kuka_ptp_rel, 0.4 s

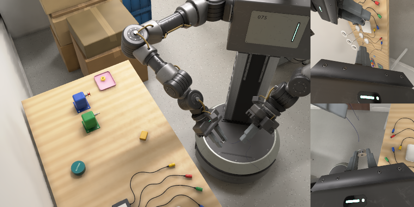R joints 94 49 -107 112 -30 -1 -92, 563 -150 227, 32 65 -68, 90 -44 0, 24. L joints 123 -1 -135 111 -13 -32 -157, 580 -76 298, 61 -54 -58, 6 77 -64, 0. Torso joints 781. Camera 1253 -224 1383, -57 -15 -81, -20 98 -3

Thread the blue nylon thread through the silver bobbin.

R: PTP_REL {A1 0.60, A2 -2.16, A3 -0.35, A4 -1.00, A5 0.16, A6 -0.12, A7 0.89}
R: GRIP(16.2)
L: PTP_REL {A1 -0.01, A2 0.13, A3 -0.04, A4 -0.04, A5 0.11, A6 0.10, A7 -0.14}
L: GRIP(0.4)
